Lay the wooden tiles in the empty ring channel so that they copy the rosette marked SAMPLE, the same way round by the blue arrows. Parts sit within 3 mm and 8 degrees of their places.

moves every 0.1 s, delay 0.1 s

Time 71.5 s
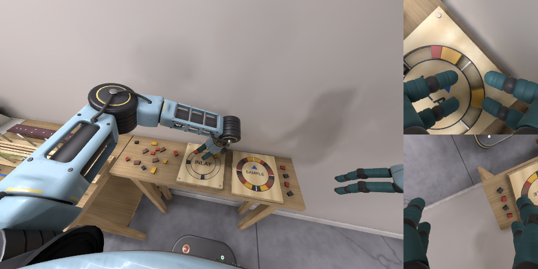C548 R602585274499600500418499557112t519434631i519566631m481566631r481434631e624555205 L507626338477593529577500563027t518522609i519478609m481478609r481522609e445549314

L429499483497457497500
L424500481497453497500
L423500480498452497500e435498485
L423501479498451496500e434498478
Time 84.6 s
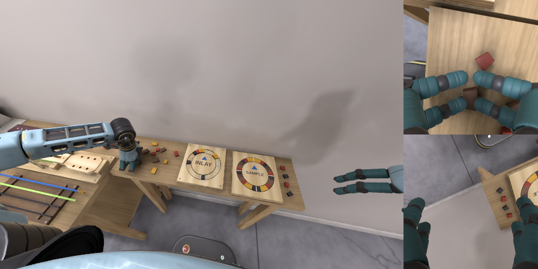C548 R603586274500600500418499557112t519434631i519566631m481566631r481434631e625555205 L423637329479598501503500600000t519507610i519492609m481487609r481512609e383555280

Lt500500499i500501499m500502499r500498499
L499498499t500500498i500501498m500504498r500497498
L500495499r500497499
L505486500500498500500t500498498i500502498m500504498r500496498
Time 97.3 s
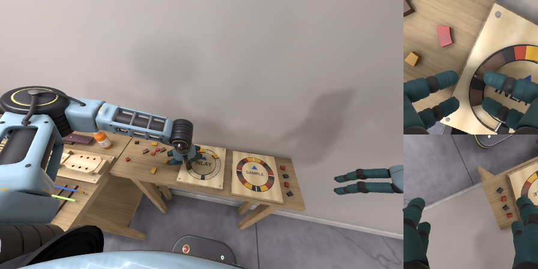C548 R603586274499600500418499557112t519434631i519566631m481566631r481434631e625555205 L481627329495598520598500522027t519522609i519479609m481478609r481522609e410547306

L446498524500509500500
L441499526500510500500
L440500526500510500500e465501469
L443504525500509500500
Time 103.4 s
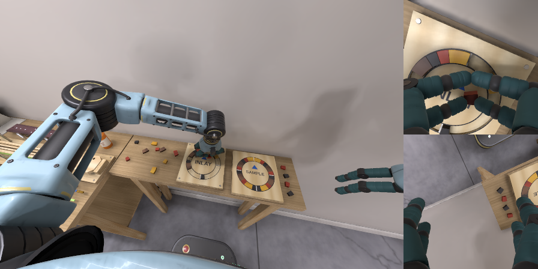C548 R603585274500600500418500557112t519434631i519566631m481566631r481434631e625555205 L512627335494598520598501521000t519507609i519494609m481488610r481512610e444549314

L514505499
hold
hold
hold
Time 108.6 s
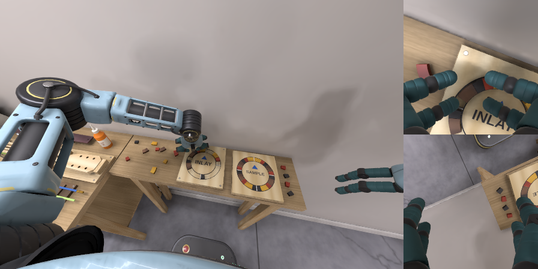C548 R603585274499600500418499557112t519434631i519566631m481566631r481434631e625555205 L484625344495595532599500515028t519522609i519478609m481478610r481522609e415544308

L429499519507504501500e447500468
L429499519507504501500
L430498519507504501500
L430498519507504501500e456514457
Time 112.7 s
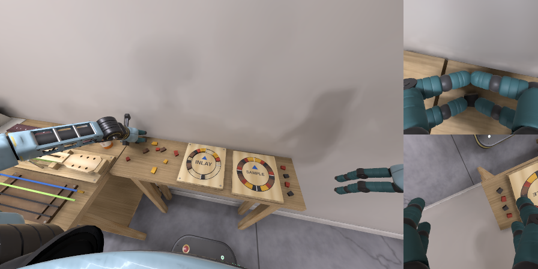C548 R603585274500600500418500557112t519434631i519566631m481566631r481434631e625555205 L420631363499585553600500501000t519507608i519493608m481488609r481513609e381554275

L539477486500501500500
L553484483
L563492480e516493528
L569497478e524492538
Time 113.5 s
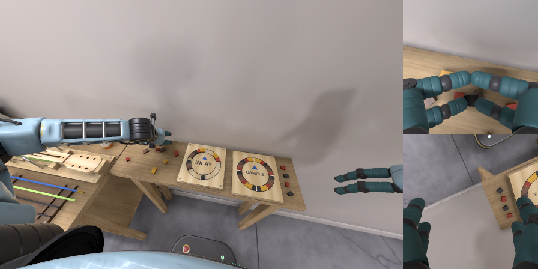C548 R603585274500600500418500557112t519434631i519566631m481566631r481434631e625555205 L458624351499585553600501501000t519507608i519493608m481488609r481513609e395551295

L571500476e552500541
L570500476500501500500e558501538
L571500476e564503534
L570500476e566506528
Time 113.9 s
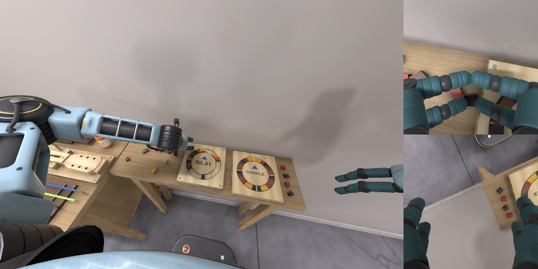C548 R603585274500600500418500557112t519434631i519566631m481566631r481434631e625554205 L483624343499585553600501500000t519507608i519493608m481488609r481513609e415551308

L570499476500501499500e567508522
L566501477e564509514
L561502479500502499500
L550506482
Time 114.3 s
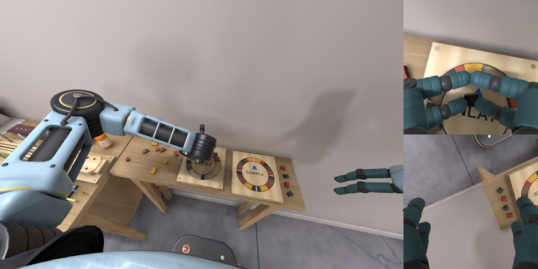C548 R603585274500600500418500557112t519434631i519566631m481566631r481434631e625555205 L507625335500585553600501499000t519507608i519493608m481488609r481513609e438554314

L537508486
L521507492
hold
hold
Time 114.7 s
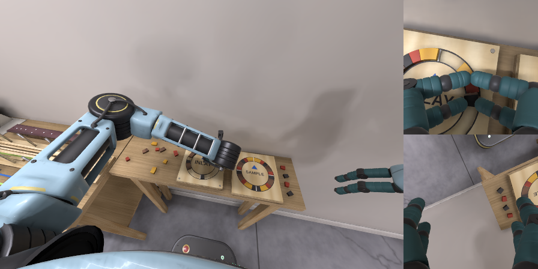C548 R602585274499600500418499557112t519434631i519566631m481566631r481434631e624555205 L519627331500585553600501498000t519507608i519493608m481488609r481513609e447556314

hold
hold
hold
hold
hold
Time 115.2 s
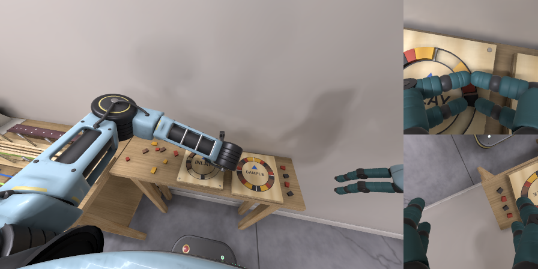C548 R603585274499600500418499557112t519434631i519566631m481566631r481434631e625555205 L520627331501585553600500498000t519507608i519493608m481488609r481513609e447556314

L497500499
hold
hold
L498499500
hold
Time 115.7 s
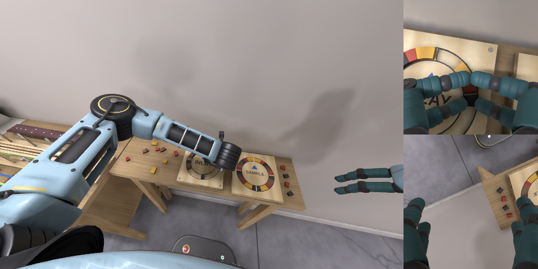C548 R603585274499600500418499557112t519434631i519566631m481566631r481434631e625555205 L519627331501585553600500498000t519507608i519493608m481488609r481513609e447556314

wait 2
L500500499
L500502498
L500504498
L499505499
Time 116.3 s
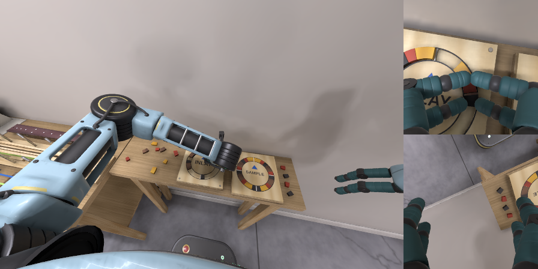C548 R603585274499600500418499557112t519434631i519566631m481566631r481434631e625555205 L519628331501585553600500498000t519507608i519493608m481488609r481513609e447557314

L499505499
L499504499
L498503499
L497502500
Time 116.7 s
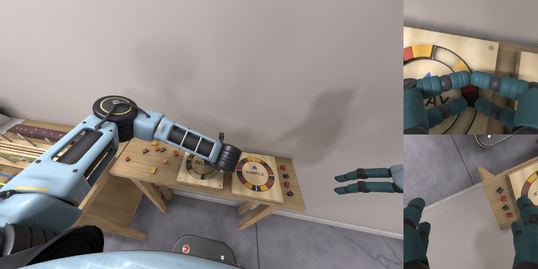C548 R603585274499600500418499557112t519434631i519566631m481566631r481434631e625555205 L519629331501585553600500498000t519507608i519493608m481488609r481513609e447558314

L498502500
L500501500500499500500r500498499
L500501501500496500500
L498501503500493500500
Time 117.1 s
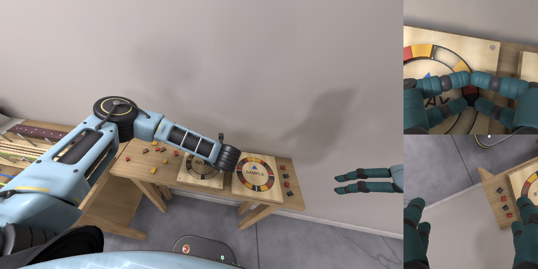C548 R603585274499600500418499557112t519434631i519566631m481566631r481434631e625555205 L519630331500585553600501499000t519507608i519493608m481488609r481513609e448558314

L497500505500490500500
L497500506501489500500
L497500506501488500500
L496500506500488500500
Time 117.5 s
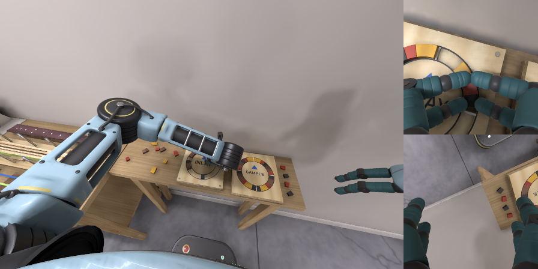C548 R603585274499600500418499557112t519434631i519566631m481566631r481434631e625555205 L518630333493585553599501512000t519507608i519493608m481488609r481513609e450559314

L496500506500488500500
L496500506500488500500
L496500505501488500500
L495500506501488500500
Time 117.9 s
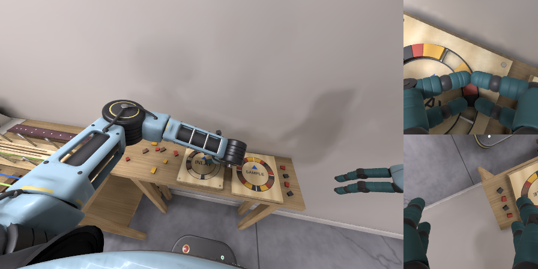C548 R603585274499600500418499557112t519434631i519566631m481566631r481434631e625555205 L517630336485585551596501528000t519507608i519493608m481488609r481513609e452560314

L495500506501488500500
L495500505500488500500
L495500505500488500500
L494500505500488500500
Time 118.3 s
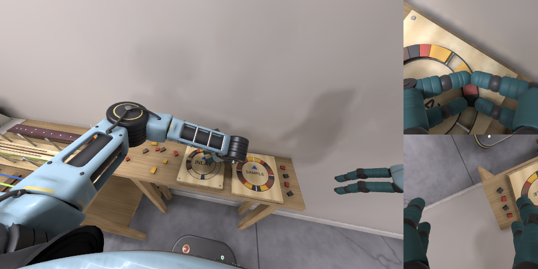C548 R603585274499600500418499557112t519434631i519566631m481566631r481434631e625555205 L516630337478585548592501540000t519507608i519493608m481488609r481513609e454561313

L494500505501488500500
L494500505501488500500
L494500504501488500500
L494500504500489500500
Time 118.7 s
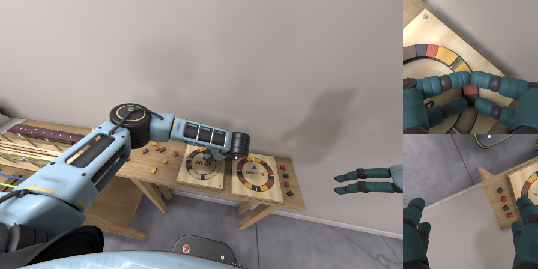C548 R602585274499600500418499557112t519434631i519566631m481566631r481434631e625555205 L514630339471585545585501553000t519507608i519493608m481488609r481513609e456562313

L495500503500492500500
hold
hold
hold
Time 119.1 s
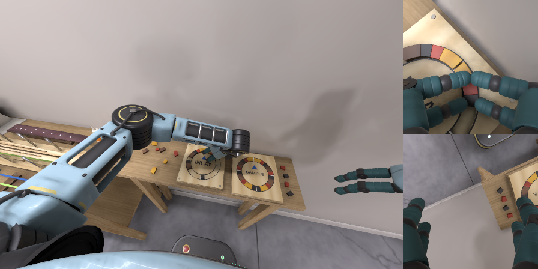C548 R602585274499600500418499557112t519434631i519566631m481566631r481434631e625555205 L513630340468585543581501559000t519507608i519493608m481488609r481513609e456563312

L499499499
L499498499t500504500i500497500m500499499r500501499
L499496499t500510501i500490501m500494500r500505500
L498492499t500513501i500486501m500490501r500509501
L493486498500502499500t500512501m500491501r500508501
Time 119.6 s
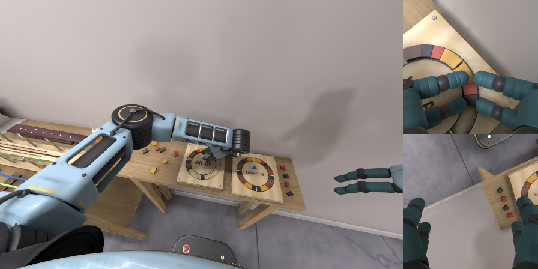C548 R602585274499600500418499557112t519434631i519566631m481566631r481434631e625555205 L513629340468585543581501559018t519517609i519483609m481482609r481518609e456562312

L485481497499505498500t500507500m500494500
L472485494497510497500
L458492491494515497500
L445498488492520497500
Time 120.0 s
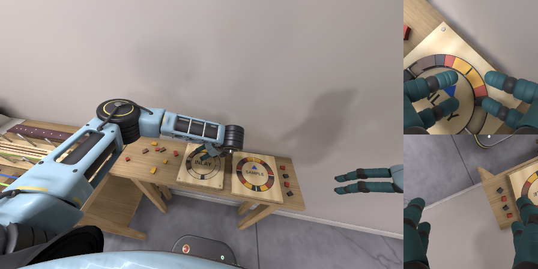C548 R602585274499600500418499557112t519434631i519566631m481566631r481434631e624555205 L505624338475587543587500550027t519522609i519479609m481478609r481522609e444559314

L435500485490524497500
L430501483489526497500
L428501482488526497500
L428502481488526498500
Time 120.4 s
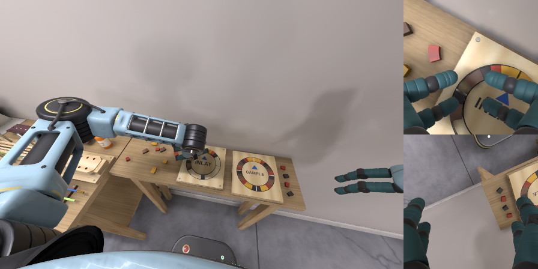C548 R603585274499600500418499557112t519434631i519566631m481566631r481434631e625555204 L483625333491592538598500522027t519522609i519478609m481478609r481522609e414555308

L429502481488526499500
L433506481489526500500
L438510482490524500500
L449513485491519501500
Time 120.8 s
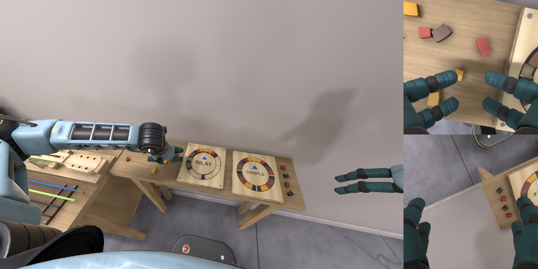C548 R603585274499600500418499557112t519434631i519566631m481566631r481434631e625555205 L460627327502596527600500491027t519522609i519478609m481478609r481522609e389555288

L462513489494514501500
L478509493496508501500
hold
hold
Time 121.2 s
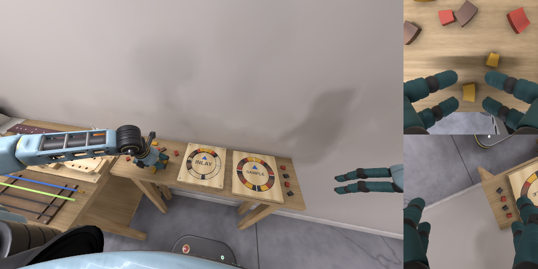C548 R603585274499600500418499557112t519434631i519566631m481566631r481434631e625555205 L450630324505598521598500478027t519522609i519478609m481478609r481522609e383555279

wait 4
L500500499
hold
hold
L500508499t500495500i500505500m500505500r500495500
L500515499
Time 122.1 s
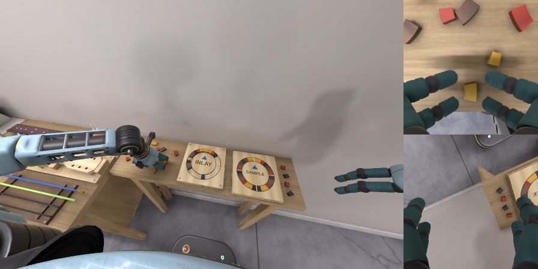C548 R603585274500600500418500557112t519434631i519566631m481566631r481434631e625555205 L450630324504598520598500478027t519522609i519479609m481478609r481522609e383555279

L500517499t500495500i500505500m500505500r500495500e503501506
L500513499t500495500i500505500m500505500r500495500
L500507499t500495500i500505500m500505500r500495500
Lt500495500i500505500m500505500r500495500
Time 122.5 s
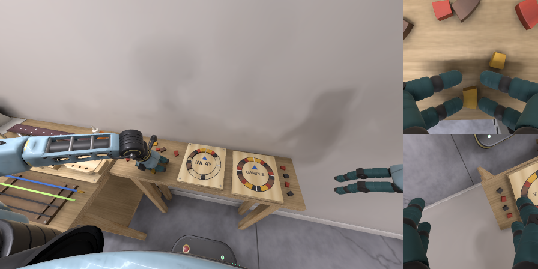C548 R603585274500600500418500557112t519434631i519566631m481566631r481434631e625555205 L450636324504598520598500478014t519515609i519485609m481484609r481516609e384556280

Lt500495500i500505500m500505500r500495500
Lt500495500i500505500m500501500r500497500
Lt500495500i500505500m500499500r500500499
Lt500495500i500505500
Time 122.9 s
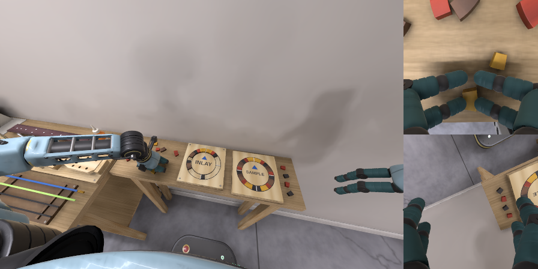C548 R603585274500600500418499557112t519434631i519566631m481566631r481434631e625555205 L450636324504598520598500478001t519508609i519491609m481487610r481512610e384556281

Lt500500499i500501499m500502499r500498499
Lt500500499i500502498m500504498r500496498
L499498499i500501498
L500495499500501500500t500499499i500503498m500505498r500495498
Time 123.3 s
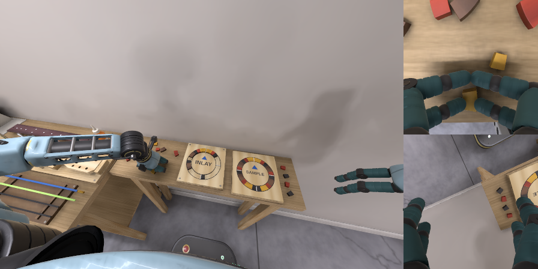C548 R603585274500600500418500557112t519434631i519566631m481566631r481434631e625555205 L450636324504598520598500478000t519507608i519493609m481487609r481512609e384556281

L507486498500504500500i500503497m500505497r500495497
L516478497500508500500t500498499m500506497r500494497
L533474494500516500500t500499500i500501499m500504498r500496498
L548476491500524500500t501500500i500499500m500503498r500497498
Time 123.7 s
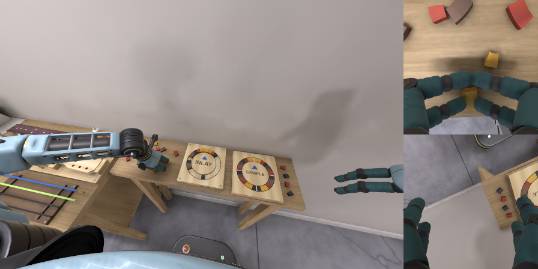C548 R603585274500600500418500557112t519434631i519566631m481566631r481434631e625555205 L454631324505598520596500473000t519507608i519494607m481487609r481511609e385555283

L565484488500532500500t500501500e534493545
L576492486500537500500e547493552
L582498484500541500500t500499499i500502499m500504497r500496497e557495553
L583500482499542499500t500497498i500505497m500507495r500493495e565499548
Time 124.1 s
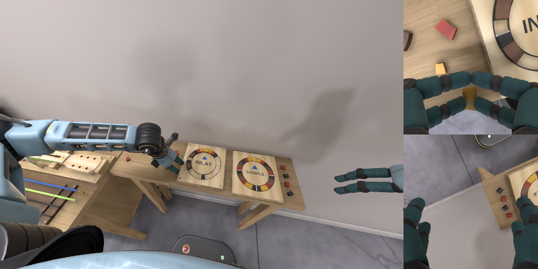C548 R603585274500600500418500557112t519434631i519566631m481566631r481434631e625555205 L476626320511598517579501439000t519508608i519493608m481487610r481511609e400553299

L580501482499540499500t500496497i500506496m500509494r500492494e566501540
L573502482500537498500t500498499i500503498m500507496r500493496e563503531
L560506485500531498500t500501501i500499501m500503498r500497499
L544510489500523498500
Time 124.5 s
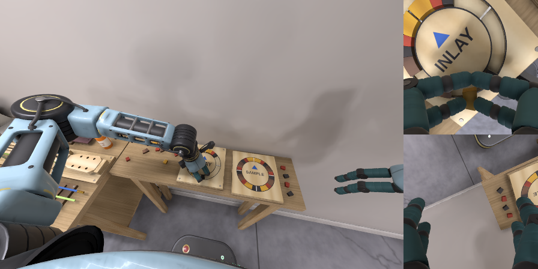C548 R603585274500600500418500557112t519434631i519566631m481566631r481434631e625555205 L506627313518598508539501408000t519507608i519494607m481487610r481511609e422553311

L525508493500514498500r500497498
hold
L502501498500502499500t500498498i500503497m500506496r500495496
Lt500496497i500506496m500509494r500492494
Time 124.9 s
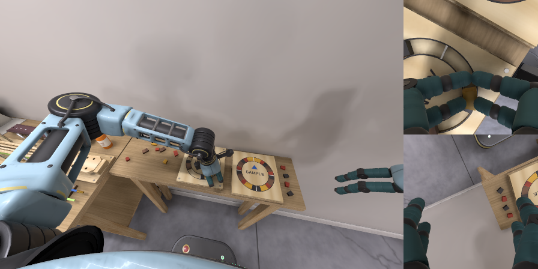C548 R603585274499600500418499557112t519434631i519566631m481566631r481434631e625555205 L512629312519598506527500404000t519508608i519493608m481487610r481511610e428554313

Li500506496
Lt500499500i500501500m500505497r500496497
L499501500500499500500t500501501i500499501m500503498r500497498
L499502500500498500500
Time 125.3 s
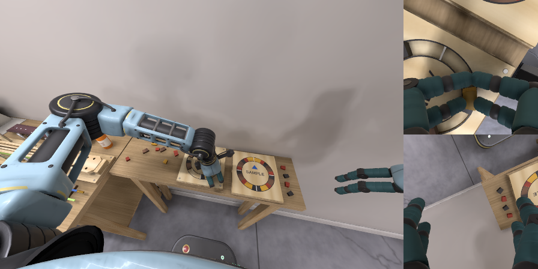C548 R603585274499600500418499557112t519434631i519566631m481566631r481434631e625555205 L512629311520598505527500404000t519507608i519494608m481487610r481511609e428555313

L498504500
L498505499
L499505499t500498498i500503497m500506496r500495496
L499505499t500496497i500505496m500509494r500492494
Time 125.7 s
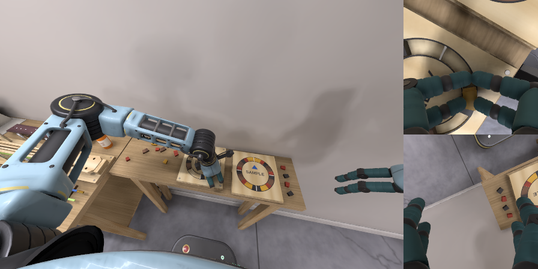C548 R603585274499600500418499557112t519434631i519566631m481566631r481434631e625555205 L512631312519598506529500404000t519508608i519493608m481487610r481511609e428555313

L499504500i500505496
L498503501t500499500i500501500m500504497r500496497
Lt500501501i500499501m500503498r500497498
L499501498
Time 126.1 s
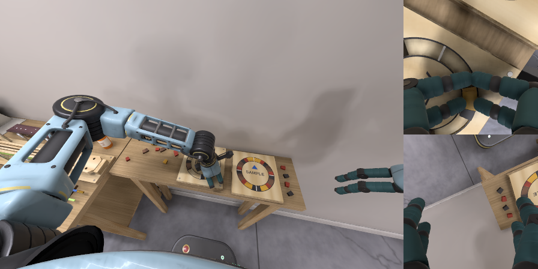C548 R603585274499600500418499557112t519434631i519566631m481566631r481434631e625555205 L512632312519598506529500404000t519507608i519494607m481487609r481511609e428556313

L498501497500502500500r500497498
L498502498500503500500t500499499i500501498m500504497r500496497
L497501499500504500500t500497498i500504497m500507495r500493496
L497501499t500496497i500506496m500509494r500492494
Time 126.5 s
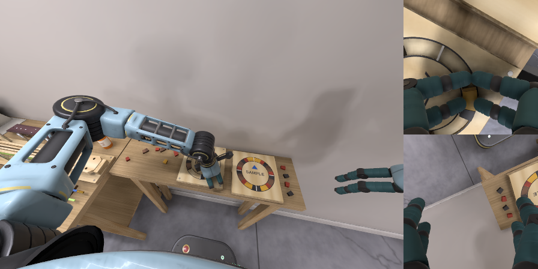C548 R603585274499600500418499557112t519434631i519566631m481566631r481434631e625555205 L512632311519598505527500404000t519507608i519493608m481487609r481511609e428556313

Lt500498499i500503498m500507496r500493496
Lt500501501i500499501m500503499r500497499
hold
Lm500503498
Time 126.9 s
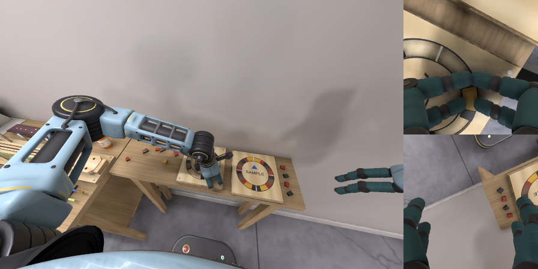C548 R603585274499600500418499557112t519434631i519566631m481566631r481434631e625555205 L512632312519598505525500403000t519507608i519494608m481487609r481512609e428556313

hold
Lt500501500i500498500m500502499r500499499
L498499499t500505500i500495500m500500499r500501499
L498497499t500507501i500493501m500498500r500503500
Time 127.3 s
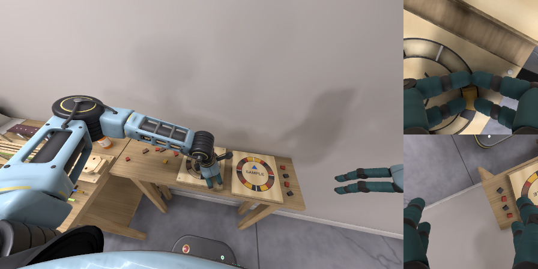C548 R603585274499600500418499557112t519434631i519566631m481566631r481434631e625555205 L512632312519598505525500403001t519509609i519491608m481487609r481512609e428556313

L498493500i500494501r500503500
L494485503500499499500i500496501
L488480507501498499500
L477483515501496498500
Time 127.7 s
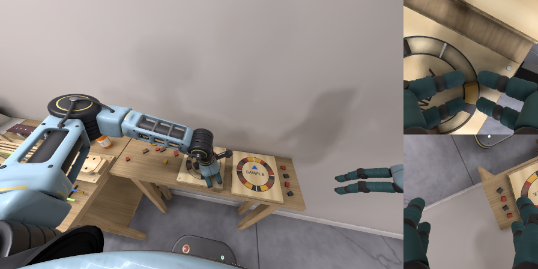C548 R603585274499600500418499557112t519434631i519566631m481566631r481434631e625555205 L510628313520598505526500403013t519515609i519486609m481485609r481515609e425554312

L466490522501494497500
L454495531501492496500
L446498536502491495500
L441499539502491495500e449498471
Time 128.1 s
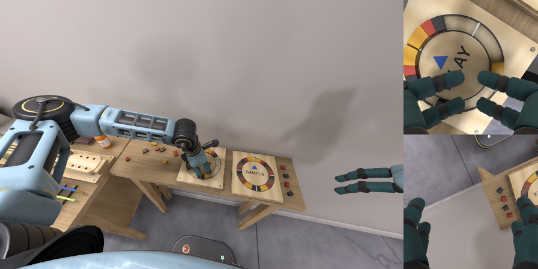C548 R603585274499600500418499557112t519434631i519566631m481566631r481434631e625555205 L497625323524597508534500406013t519515609i519486609m481485609r481515609e410553306

L440499540502490495500
L440498540503490496500
L440499540503490496500
L442503538503490496500
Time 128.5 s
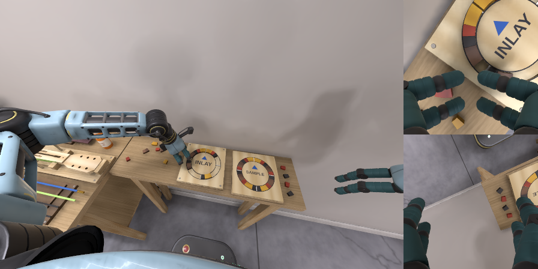C548 R603585274499600500418499557112t519434631i519566631m481566631r481434631e625555205 L476625337529595514545500411013t519515609i519486609m481485609r481515609e395553295

L446508535503491496500
L456511528502493497500
L468511521502495498500
L481507512
